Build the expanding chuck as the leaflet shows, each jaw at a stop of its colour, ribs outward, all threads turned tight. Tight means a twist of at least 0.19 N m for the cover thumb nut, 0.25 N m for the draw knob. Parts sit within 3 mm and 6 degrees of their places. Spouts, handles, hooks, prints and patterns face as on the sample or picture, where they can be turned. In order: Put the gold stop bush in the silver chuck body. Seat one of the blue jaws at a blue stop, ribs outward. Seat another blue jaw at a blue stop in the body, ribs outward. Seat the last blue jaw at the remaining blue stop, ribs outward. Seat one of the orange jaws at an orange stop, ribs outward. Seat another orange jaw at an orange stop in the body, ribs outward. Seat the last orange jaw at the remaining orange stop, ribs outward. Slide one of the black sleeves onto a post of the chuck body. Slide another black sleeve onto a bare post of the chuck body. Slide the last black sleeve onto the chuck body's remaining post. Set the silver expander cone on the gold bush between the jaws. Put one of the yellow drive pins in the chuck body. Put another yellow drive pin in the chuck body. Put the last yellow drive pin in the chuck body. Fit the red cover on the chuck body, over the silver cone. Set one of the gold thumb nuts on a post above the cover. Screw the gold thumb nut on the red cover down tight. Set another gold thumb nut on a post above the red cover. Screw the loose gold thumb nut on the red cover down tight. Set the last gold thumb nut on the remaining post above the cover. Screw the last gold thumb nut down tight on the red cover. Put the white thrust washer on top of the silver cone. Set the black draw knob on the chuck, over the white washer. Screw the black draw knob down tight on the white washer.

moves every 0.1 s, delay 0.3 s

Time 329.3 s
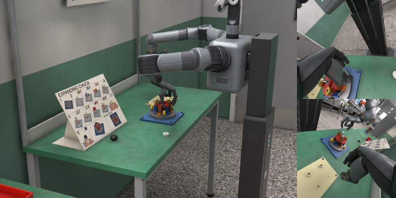C518 R507660861500600500487500401028t517525623i526569625m506570624r487540566e587591861 L526673760499600501403499476040t517481624i526425625m506425625r487460567e503597671

L495519458499518500500e508499484
L497519468499509500500
L499521483
L500517495499501500500
L500508500
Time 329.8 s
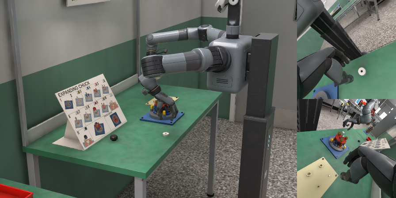C518 R507660861500600500487500401028t517525623i526569625m506570624r487540566e587590861 L524683735500600501402500521040t517481624i526425625m506425625r487460567e507597663

L500502501
hold
hold
hold
hold
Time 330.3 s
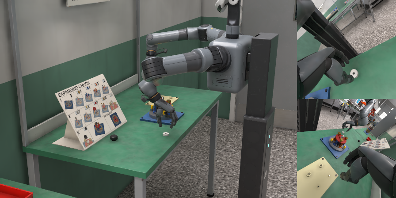C518 R507660861500600500487500401028t517525623i526569625m506570624r487540566e587590861 L523689732500600500403500523040t517481624i526425625m506425625r487460567e506599664

hold
hold
hold
L499500499
hold
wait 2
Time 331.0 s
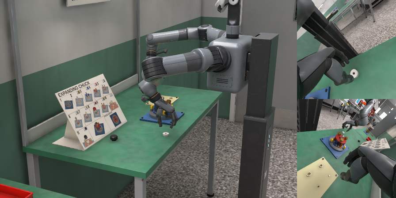C518 R507660861500600500487500401028t517525623i526569625m506570624r487540566e587590861 L523689732500600500403500523040t517481624i526425625m506425625r487460567e506599664

L499509500
L498518500
L499521499
L499520499
L500516500
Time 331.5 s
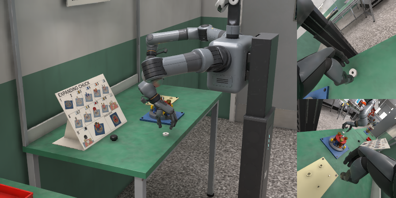C518 R507660860500600500487500401028t517525623i526569625m506570624r487540566e587590861 L523693732500600500403500523040t517481624i526425625m506425625r487460567e506601664

L500510500
L501505500
Lt500494500i500504500m500503500
Lt500492500i499506500m500506500
hold
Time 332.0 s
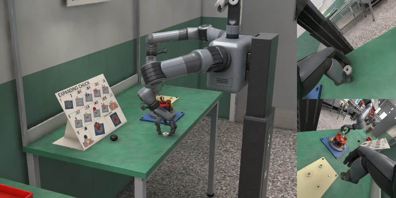C518 R507660861500600500487500401028t517525623i526569625m506570624r487540566e587590861 L522699732499600500403499523040t517481624i526425625m506425625r487460567e506605666

Lt500492500i499506500m500506500
Lt500492499i499506500m500506500
Lt500492499i499506500m500506500
Lt500497499i499506500m500501500
Lt500494499i500502499m500502499
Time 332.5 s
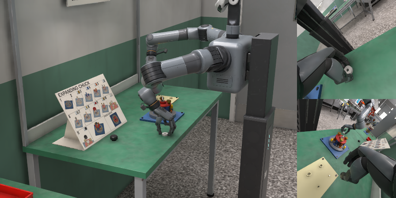C518 R507660861500600500487500401028t517525623i526569625m506570624r487540566e587590861 L522699732499600500403499523028t517477625i525433625m506433625r487460567e506605666

Lt501489498i500503499m500503498r500500498
Lm500504498r500500497
L501502499t501488498i500504499
L501497499r500500497
L501491499r500500497
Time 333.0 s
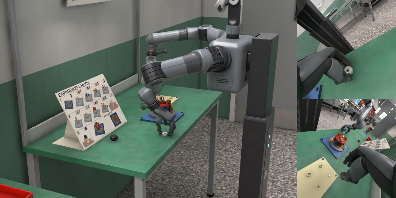C518 R507660860500600500487500401028t517525623i526569625m506570624r487540566e587590861 L522699732499600500403499523026t517477624i525434625m506435625r487460565e506605666

L500484500
L500481500i500505499m500505499r500500497
L500487501
hold
L500500500m500505498r500499498
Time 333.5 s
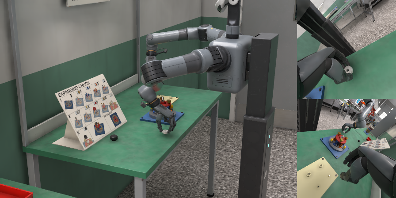C518 R507660860500600500487500401028t517525623i526569625m506570624r487540566e587590861 L522693732500600500403500523025t517475624i525434625m506434625r487460561e506602664

hold
hold
Lr500499499
L500499501
L500492507
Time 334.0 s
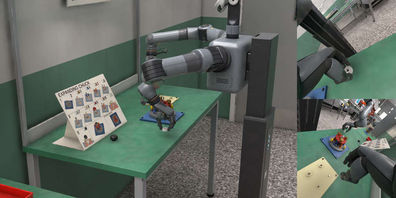C518 R507660860500600500487500401028t517525623i526569625m506570624r487540566e587590861 L523692732500600500403500523025t517476624i525434625m506434625r487459558e506602664

L500483517
L500477532500498500500e490496520
L499473546500497500500e486496531
L499471556500496500500
L499470561500495500500
L499470563500496500500
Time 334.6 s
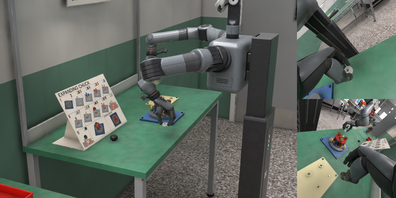C518 R507660860500600500487500401028t517525623i526569625m506570624r487540566e587590861 L522685742500600500402500521025t517476624i525434625m506434625r487458557e502600672

L499471562501496500500e492496550
L499472562501495500500
L499473561501495501500
L499478554501496501500
L499486544
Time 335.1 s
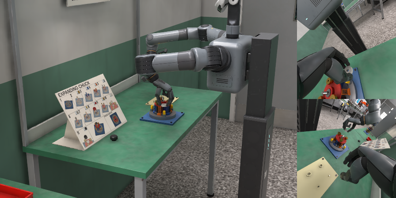C518 R507660861500600500487500401028t517525623i526569625m506570624r487540566e587591861 L522669775499600500401499513025t517476624i525434625m506434625r487458557e497600699

L499501525501499500500e504500523
Re498499500 L499512508
L499511500
hold
hold
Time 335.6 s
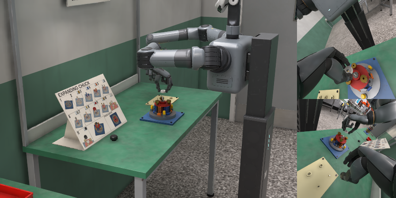C518 R507660861500600500487500401028t517525623i526569625m506570624r487540566e587591861 L522662798499600500400499508025t517476624i525434625m506434625r487458557e499600716

hold
hold
L500505498499500501500
L500509497498500502500
L501510498
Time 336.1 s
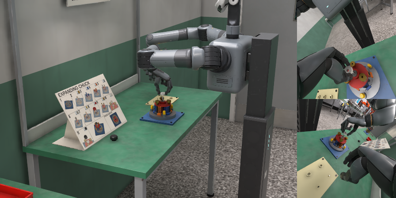C518 R507660861500600500487500401028t517525623i526569625m506570624r487540566e587590861 L522664797499600501400499508025t517476624i525434625m506434625r487458557e499600716

L500508500
L500508501
L500508500
L500508499
L500508499
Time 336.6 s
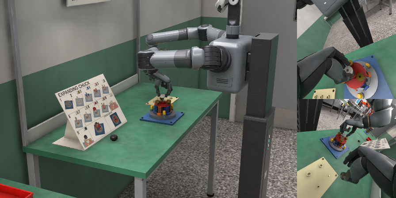C518 R507660861500600500487500401028t517525623i526569625m506570624r487540566e587590861 L522668797497600499400497508025t517475624i525434625m506434625r487458557e500602717

hold
hold
hold
hold
hold
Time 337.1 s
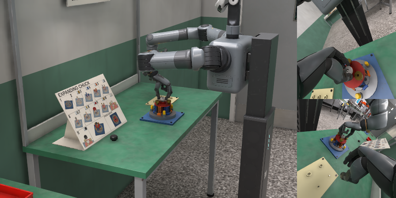C518 R507660861500600500487500401028t517525623i526569625m506570624r487540566e587590861 L522672797497600499400497508025t516476624i525434625m506434625r487458557e500603717

L500500499
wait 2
L500500499499500500500t501495499i500503499m500502499
Lt501500500i500500501m500501500
Lt500501500i500499500m500499500
Lt500501500i500498500m500498500
Lt500502500i500497500m500498500
Lt500503500i500497500m500497500
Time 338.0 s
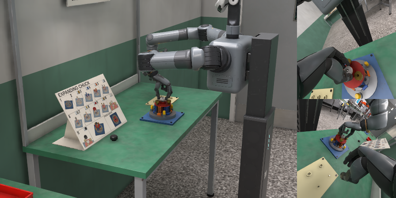C518 R507660861500600500487500401028t517525623i526569625m506570624r487540566e587590861 L522672797497600498400497508027t516477624i525434626m506434625r487458557e500603717

Li501494500m500496500r500501503
Lt501501500m500497500r500501505
Lt501499500i501494500r500502506
Li501494500r500501506
Li501494500
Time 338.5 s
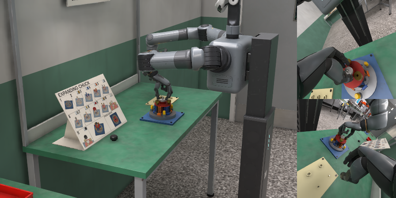C518 R507660861500600500487500401028t517525623i526569625m506570624r487540566e587590861 L521672797497600498400497508033t516480624i525432625m506429625r487459559e500603717

Lt500499499i501494500r500500503
L501494500i501494500
L501484500
L494480492500498500500t500505500i500495501m500495500
L483484477500496500500t500508500i500496500m500493499
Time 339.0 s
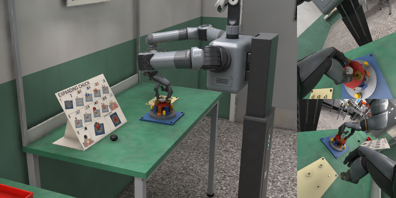C518 R507660860500600500487500401028t517525623i526569625m506570624r487540566e587590861 L521672797497600498400497508033t517478624i526429624m506428625r487460566e500603717

L472494462500491500500i500497500e493491456
L464502453501485499500i500499500m500497500e496495445
L461508449500481499500e500496443
L460511448500482499500e504495445
L461512449500483499500e508497450
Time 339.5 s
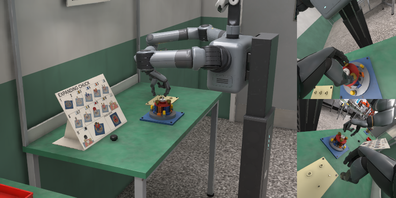C518 R507660861500600500487500401028t517525623i526569625m506570624r487540566e587590861 L513665785497600498400497498047t517485623i526421624m506422624r487460567e497599699

L461511450500484500500e511498455
L461512449500484500500e512496461
L461513448500484500500e512495466
L460511448500484500500
L460511449500484500500
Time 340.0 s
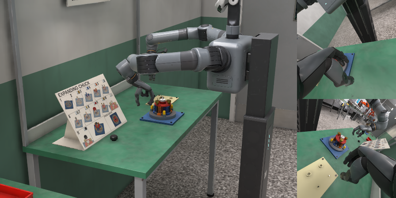C518 R507660861500600500487500401028t517525623i526569625m506570624r487540566e587590861 L491671758499600499406499466048t517486623i526421625m506421625r487460567e502597673

L460512449500483500500
L461512450500480500500
L464512454500483500500e505499490
L470513460500489500500
L479515472500495501500
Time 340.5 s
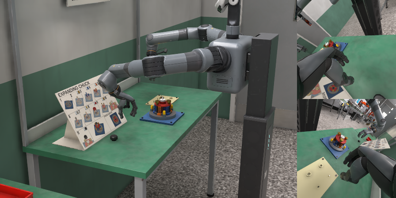C518 R507660861500600500487500401028t517525623i526569625m506570624r487541566e587590861 L470678730500600500422500438048t517486623i526421625m506421625r487460567e508597660

L491520487
L497516498
hold
L501501501500500500500
hold
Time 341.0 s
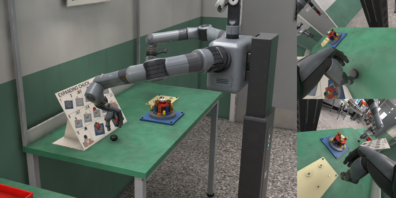C518 R507660860500600500487500401028t517525623i526569625m506570624r487540566e587590861 L458686715501600500432501427048t517486623i526421625m506421625r487460567e508601661

hold
hold
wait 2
L500499501
hold
hold
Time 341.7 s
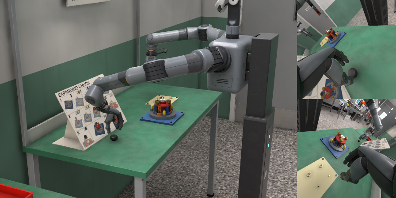C518 R507660861500600500487500401028t517525623i526569625m506570624r487540566e587590861 L458687715501600500432501427048t517486623i526421625m506421625r487460567e508601661

hold
L500509502
L499517503
L499521502
L500520501
L500515500
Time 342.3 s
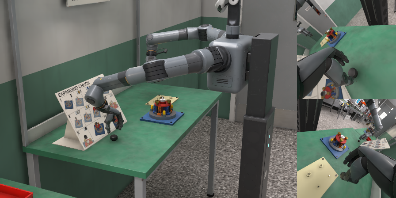C518 R507660860500600500487500401028t517525623i526569625m506570624r487540566e587590861 L458690716501600500432501427048t517486623i526421625m506421625r487460567e507603663

L500510500
L500505500
hold
hold
Lt500496500i500503500m500503500
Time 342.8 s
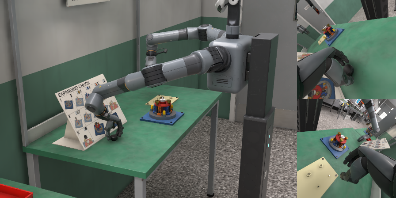C518 R507660860500600500487500401028t517525623i526569625m506570624r487540566e587590861 L458698716501600500432501427048t517486623i526421625m506421625r487460567e506608665

Lt500494500i500505500m500505500
Lm500505500
Lt500496500i500505500m500505500
Lt500496500i500505500m500505500
Li500505500m500505500
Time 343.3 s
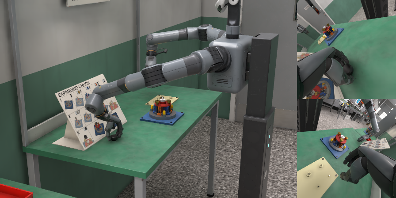C518 R507660860500600500487500401028t517525623i526569625m506570624r487540566e587590861 L458698716501600500432501427039t517481623i526425625m506426625r487460567e506607665

Lt500496500i500505500m500505500
Lt500498500i500501500m500501500
Lt501490498i500504499m500504498r500499498
Lt501483496i500507498m500506497r500500497
Lt501481496i499508498m500508497r500500497
L501494500t501481496i499510498m500509498r500500497
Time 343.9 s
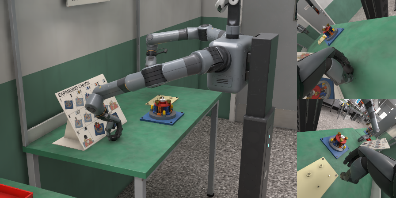C518 R507660860500600500487500401028t517525623i526569625m506570624r487540566e587590861 L458698716501600500432501427033t517479624i526430625m506430625r487460567e506607665

L501488500t502482496m500509497r500500497
L500483500r500500497
L500482500r500500497e501487496
L500487500
Lr500499497
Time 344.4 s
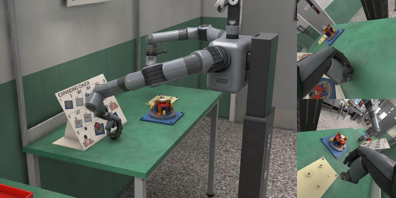C518 R507660860500600500487500401028t517525623i526569625m506570624r487540566e587590861 L458695716501600500432501427030t516477623i526430625m506431625r487460562e507605664

hold
hold
L505493506r500499499
L511486514
L520482525
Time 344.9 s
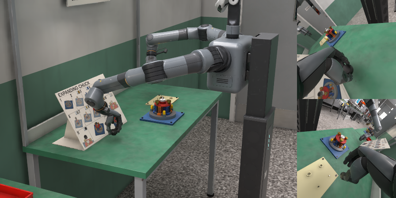C518 R507660861500600500487500401028t517525623i526569625m506570624r487541566e587590861 L458690716501600500432501427030t517477623i526430625m506431624r487459558e507603663

L528481535500499500500
L533481543
L536481547500499499500e498489502
L538481550500499499500e497490506
L539481550500498499500e494493509
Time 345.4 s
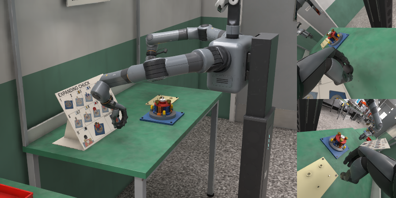C518 R507660860500600500487500401028t517525623i526569625m506570624r487541566e587590861 L468683728500600500432500426030t517477623i526430625m506431624r487458557e509597660

L539482549e493495512
L538482549
L538482549500498499500
L538482549
L538482549e489496527
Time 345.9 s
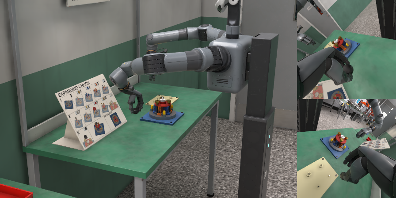C518 R507660861500600500487500401028t517525623i526569625m506570624r487540566e587590861 L488673755501600499434500425030t517477623i526430625m506431624r487458557e505594665

L538482549501499500500e489493531
L537483549501498500500
L536485546500498499500
L531489540
L525496532
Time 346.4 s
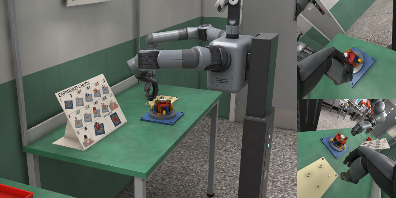C518 R507660861500600500487500401028t517525623i526569625m506570624r487540566e587590861 L509663782501600499436500423030t517477623i526430625m506431624r487458557e499592681

L514506518501499500500e498502518
L504513505e499503508
L500510499
hold
hold
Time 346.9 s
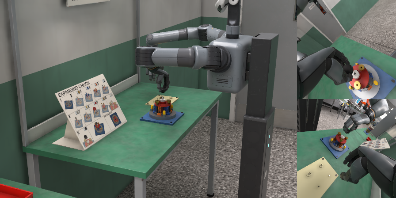C518 R507660861500600500487500401028t517525623i526569625m506570624r487540566e587590861 L522661798501600499438500422030t517477623i526430625m506431624r487458557e497593694

hold
hold
L499504499
L499507498499500501500
L500508498t503482495r500499500
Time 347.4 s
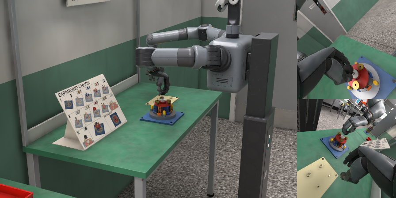C518 R507660861500600500487500401028t517525623i526569625m506570624r487540566e587590861 L522663798501600499438500422030t517477623i526430625m506431624r487458557e497593694

L500507499
L500507500
L500506500
L500506499
L500506499500502500500
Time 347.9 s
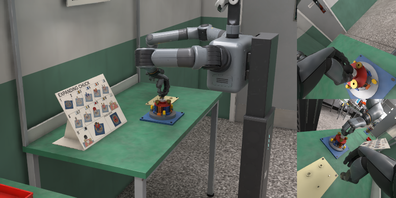C518 R507660861500600500487500401028t517525623i526569625m506570624r487540566e587590861 L521667797501600499438499422030t517477623i526430625m506431624r486457557e497595695

L500505500500514500500
L500502500500526500500
L501502499499532500500
L501502500499533500500e501507526
L501502500500533500500
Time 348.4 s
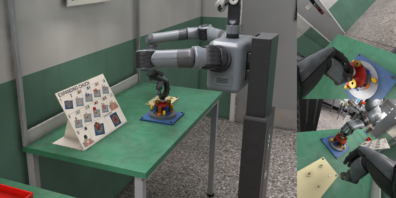C518 R507660860500600500487500401028t517525623i526569625m506570624r487540566e587590861 L522669798500600499428499431030t518477623i526430625m506431624r486457557e497599698

L501501499500533500500
L501502499499533500500
L501502499499533500500e507502531
L501502499500533501500
L502502499500531501500
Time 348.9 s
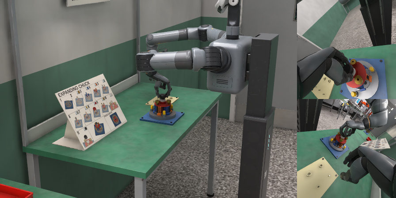C518 R507660860500600500487500401028t517525623i526569625m506570624r487540566e587591861 L522669798499600498401499484030t518477623i526430625m506431624r486457557e499603713

L501501499499520500500
Lt500481496m500507499
hold
hold
L501502499
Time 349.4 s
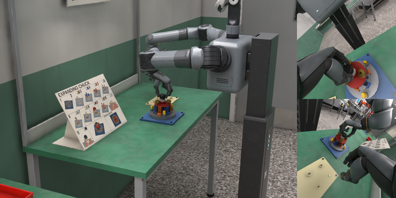C518 R507660861500600500487500401028t517525623i526569625m506570624r487540566e587590861 L522669798498600498405499531030t518478623i526431625m506432624r486457557e502603724

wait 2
Lt501490498i500504499m500504499
Lt500499500i500500501m500501500
Lt500501500i500499500m500499500
Lt500501500i500498500m500498500
Lt500501500i500498500m500497500
Lt500502500i500497500m500497500
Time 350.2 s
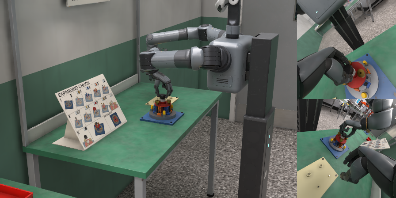C518 R507660860500600500487500401028t517525623i526569625m506570624r487540566e587590861 L522669797498600498405499531033t517480624i526430625m506431625r486457557e502603723

Lt500506500i501493500m500492500r500501504
Lr500501505
Lt500502500r500501505
Lr500501505
L500499498501500501500r500501504
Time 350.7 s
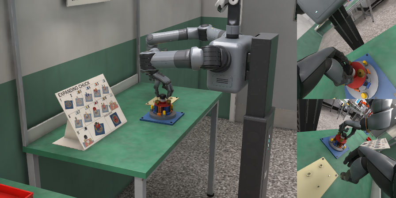C518 R507660861500600500487500401028t517525623i526569625m506570624r487541566e587590861 L522669797498600498405499532045t516485624i526423625m506423625r487458560e502604723

L500498495503500503500r500501504
L501497494503500505500
L501497493503500505500
L502498495502501503500
L504500498e499495498
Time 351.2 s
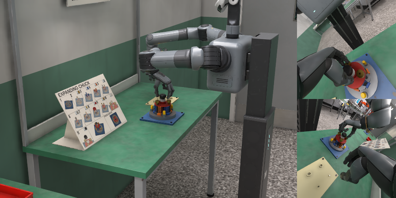C518 R507660861500600500487500401028t517525623i526569625m506570624r487540566e587590861 L522669796494600501405494531047t517485624i526422625m506422625r487459566e501602720

L508500505500500500500
L511500514
L517500516
L523499510t498495500
L526499498
